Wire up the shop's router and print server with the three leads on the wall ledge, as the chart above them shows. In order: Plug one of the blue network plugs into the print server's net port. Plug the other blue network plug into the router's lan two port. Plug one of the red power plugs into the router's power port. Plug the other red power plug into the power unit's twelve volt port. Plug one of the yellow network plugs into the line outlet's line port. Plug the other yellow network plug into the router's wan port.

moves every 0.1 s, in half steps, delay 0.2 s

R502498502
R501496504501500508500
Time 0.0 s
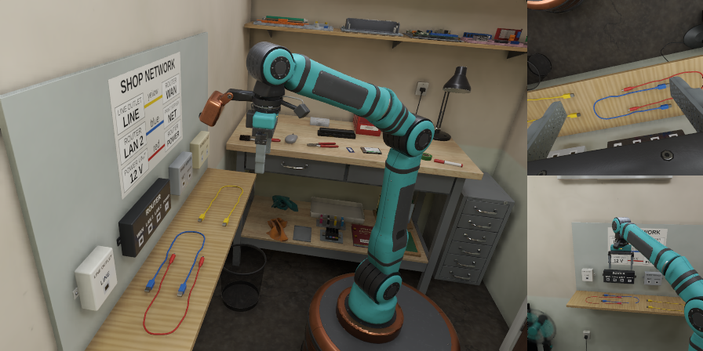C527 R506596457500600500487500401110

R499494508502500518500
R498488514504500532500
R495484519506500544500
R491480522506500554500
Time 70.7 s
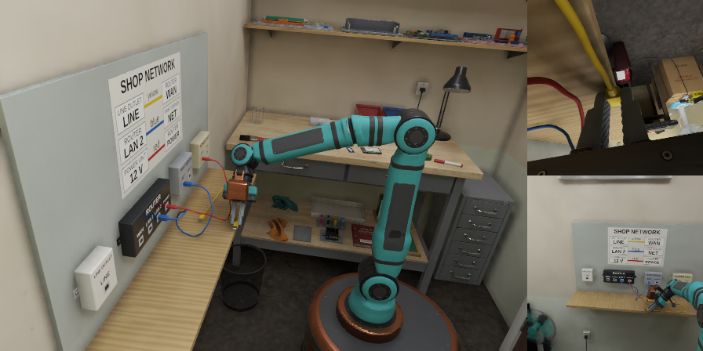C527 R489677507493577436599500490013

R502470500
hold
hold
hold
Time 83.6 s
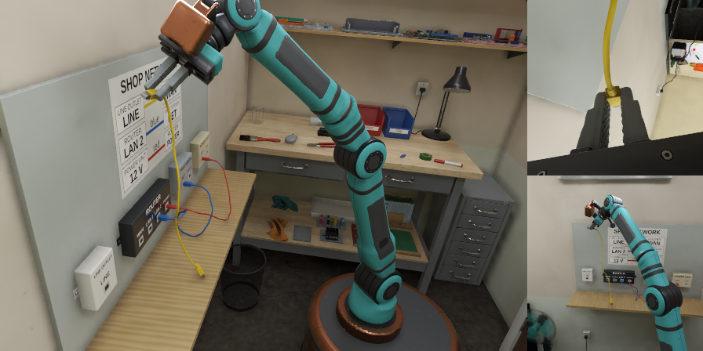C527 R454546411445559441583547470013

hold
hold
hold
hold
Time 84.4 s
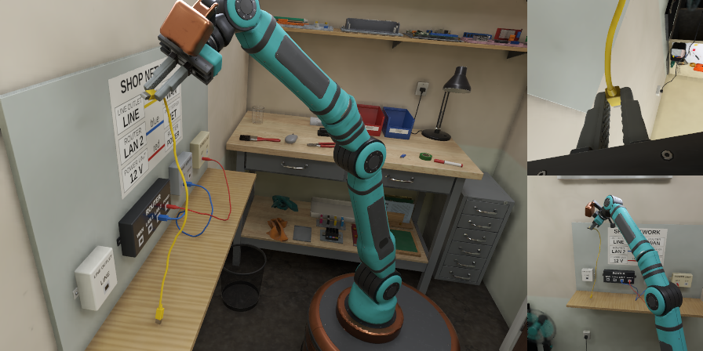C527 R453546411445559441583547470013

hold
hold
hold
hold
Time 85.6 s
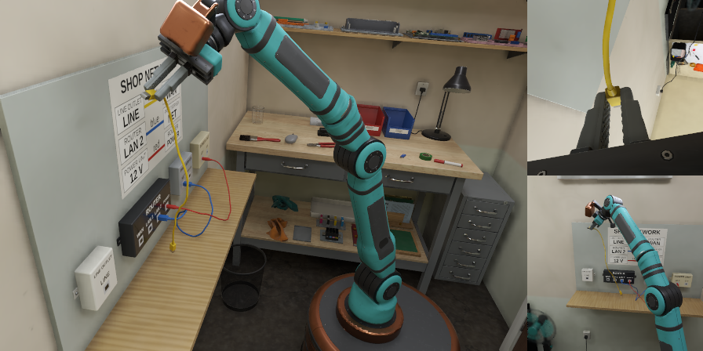C527 R453546411445559441583547470013

hold
hold
hold
hold
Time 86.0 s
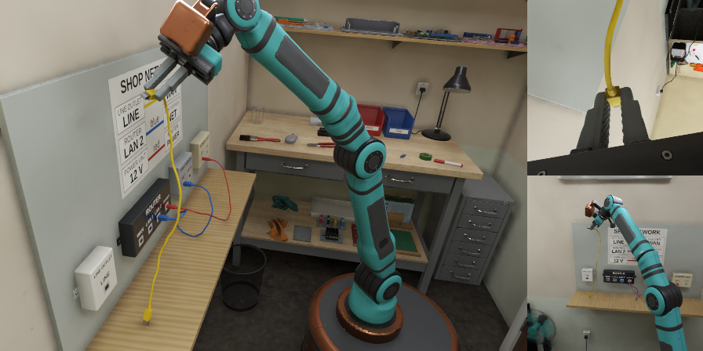C527 R453546411445559441583547470013

hold
hold
hold
hold
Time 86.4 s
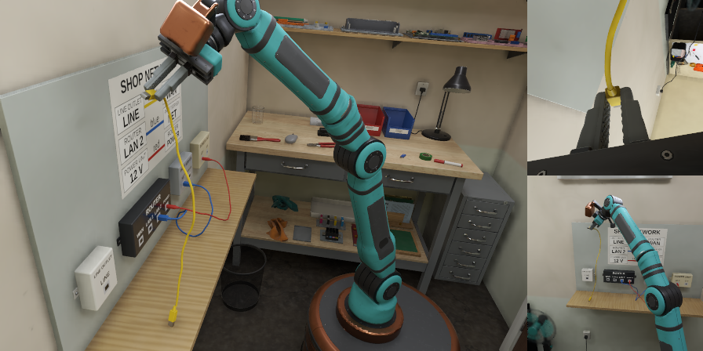C527 R453546411445559441583547470013

hold
hold
R498496507499500498500
R494498513499500496500
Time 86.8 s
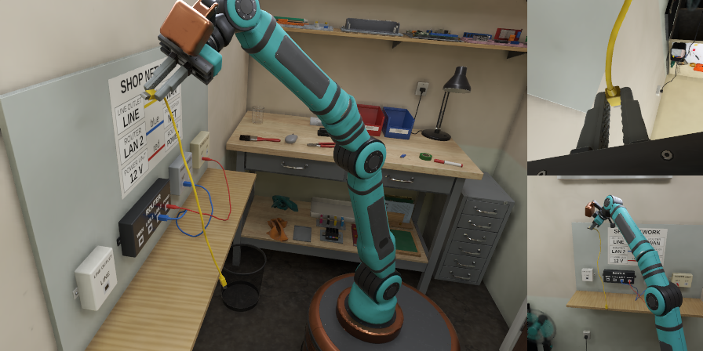C527 R453546411445559441583547470013

R488500519498500494500
R484500525497500492500
R479500531497500491500
R474502535495500487500
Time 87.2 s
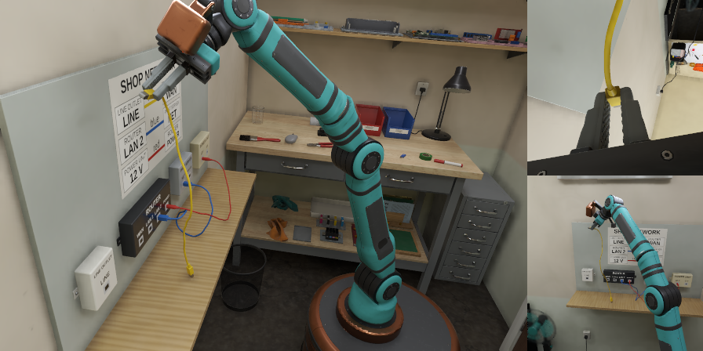C527 R452547413447560440584545470013

R469506537495500485500
R466508540493500481500
R462516541492500477500
R461526540490498474500
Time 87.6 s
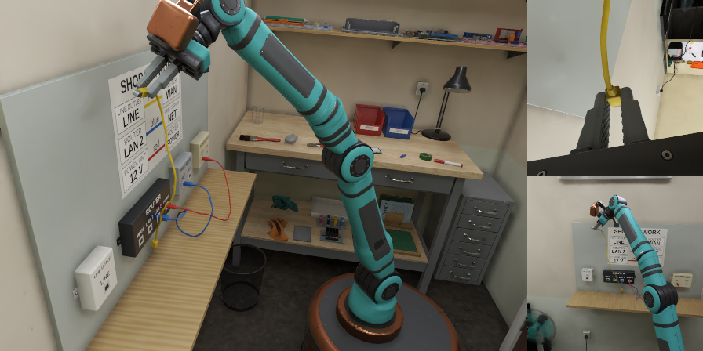C527 R447547418451562439587538468013

R465544532490498474500
R473562518490500472500
R484576497491502476500
R491584476493504479500
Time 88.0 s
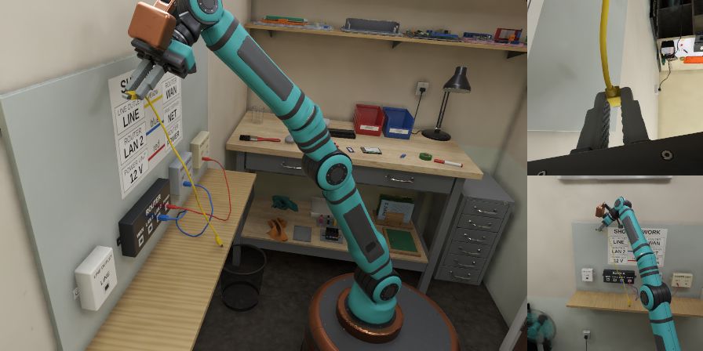C527 R439553424461565435592523467013

R493590451495506485500
R496588436497508486500
R497586424498510488500
R497584415498512490500
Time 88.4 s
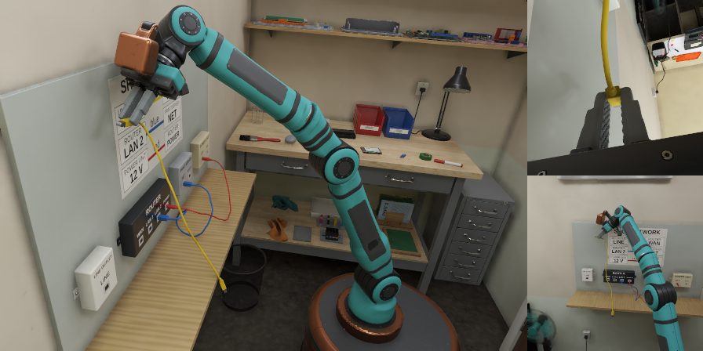C527 R437568419467567433593510465013

R499584412499514492500
R501582410499518494500
R502580411501522493500
R500582413502526495500
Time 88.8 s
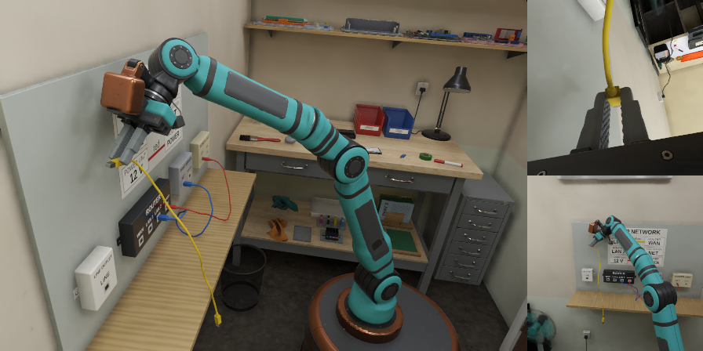C527 R436583404467568435591504458013

R504586417502530495500
R506588423501536495500
R510584437502542496500
R511580450503546498500
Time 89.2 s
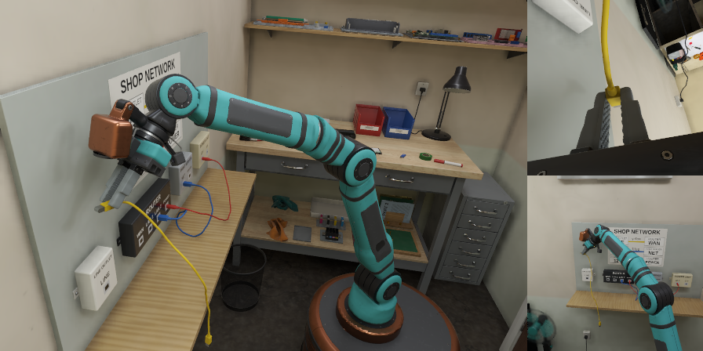C527 R436598389460570441583501444013

R512574464503548497500
R515568478503548497500
R515562492503548497500
R515558504503548497500
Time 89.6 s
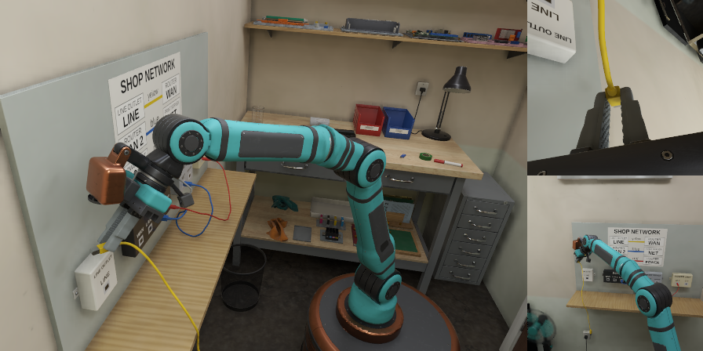C527 R437612381448572455565500424013

R514556515501546498500
R513554522501546498500
R512552529501546498500
R512548533503544497500
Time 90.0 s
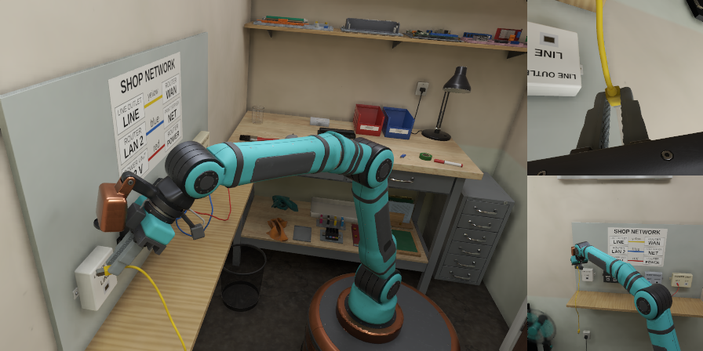C527 R439622381439573471542500409013

R510546533503542497500
R509542534503538497500
R507542532500536498500
R507540533500534498500
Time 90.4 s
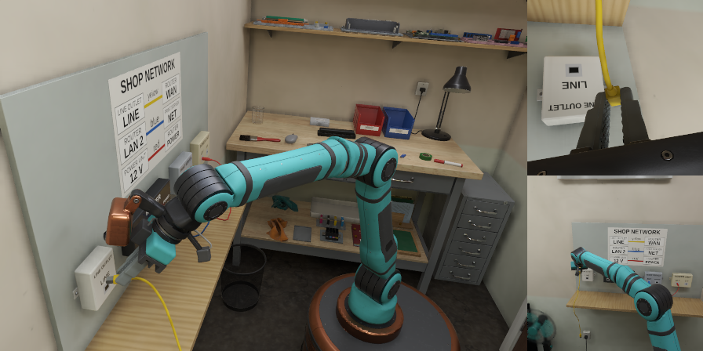C527 R441631386435575488518500402013

R505538531500532498500
R500536528502528498500
R496536526502526498500
R491536524502522498500
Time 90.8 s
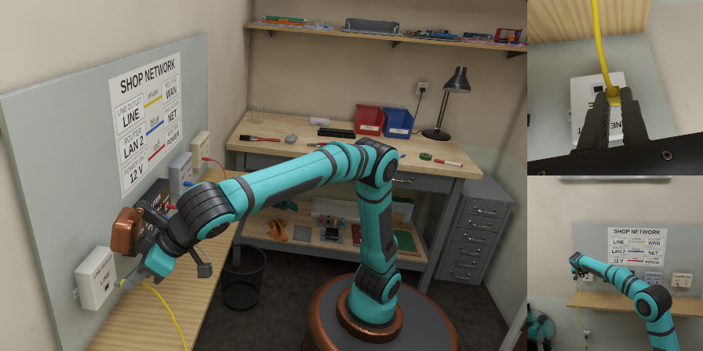C527 R441638391434576501499500400013

R483532519500518498500
R480524516500512500500
R483514510
hold
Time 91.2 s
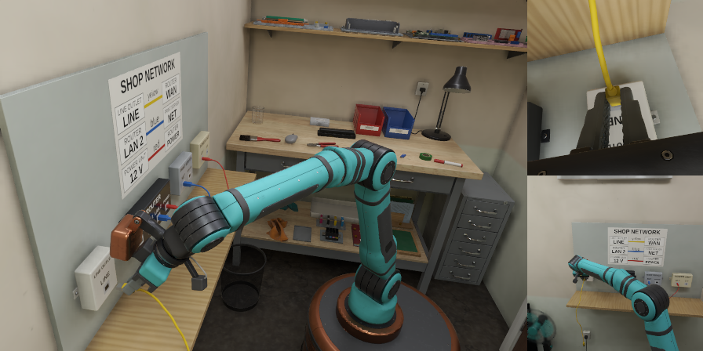C527 R439645395436576509486501401013

hold
hold
hold
hold
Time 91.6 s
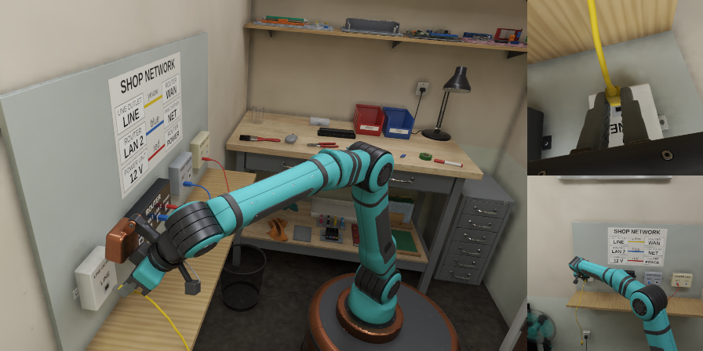C527 R437646395436576510485501401013

hold
R517480503500500502500
R531460505499502504500
R545436513500504510500
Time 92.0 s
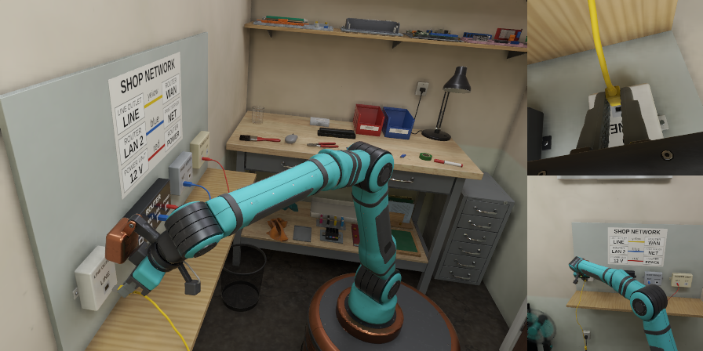C527 R437646395436576510485501401013

R546418523498508514500
R541400538499512516500
R536384553500516520500
R525372566500522522500
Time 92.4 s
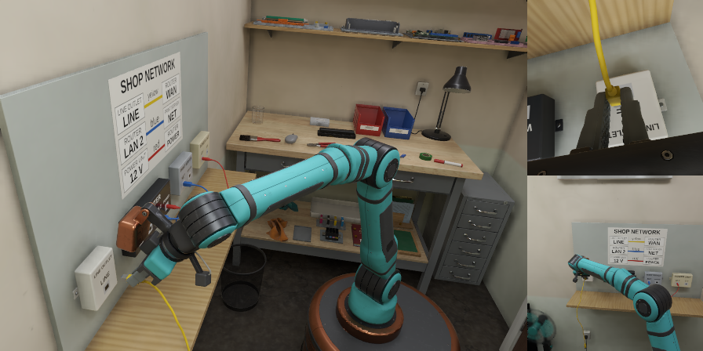C527 R443636398432572512482499402013

R516366572500526527500
R507364577500528527500
R502362579502530527500
R498360581503530527500
